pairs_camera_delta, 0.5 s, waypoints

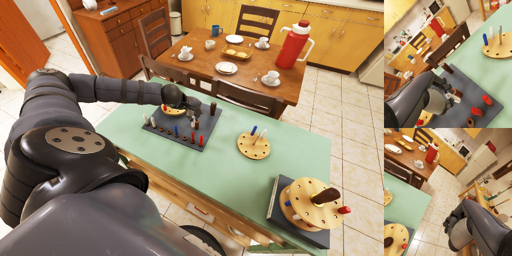R 515 63 290, 0 61 79, 63 -62 48, 0, tips 21 44 80, 18 48 125, 6 44 75, -10 40 66, -23 39 60. L 6 -45 731, 0 61 79, -62 62 -48, 6, tips 15 -36 123, 24 -57 125, 6 -56 125, -10 -41 57, -22 -41 51. Base. Head 39 52. Camera 674, 0 -61 -79

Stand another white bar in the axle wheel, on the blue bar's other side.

R: position x=+0 y=+1 z=+0 rotation rx=+0.0 ry=-0.1 rz=+0.0 thumb thumb_x=+0 thumb_y=+0 thumb_z=+0 index index_x=+0 index_y=+0 index_z=+0 middle middle_x=+0 middle_y=-1 middle_z=+0 ring ring_x=+0 ring_y=+0 ring_z=+1 little little_x=+0 little_y=-1 little_z=+1 | L: position x=+127 y=+12 z=-8 rotation rx=-0.1 ry=-5.4 rz=-7.0 grip=-6 thumb thumb_x=+1 thumb_y=-13 thumb_z=-4 index index_x=-2 index_y=+7 index_z=-2 middle middle_x=+0 middle_y=+7 middle_z=-3 ring ring_x=+0 ring_y=-1 ring_z=-1 little little_x=+0 little_y=+0 little_z=+0 | base forward=+0 left=+0 turn_left=+0.0
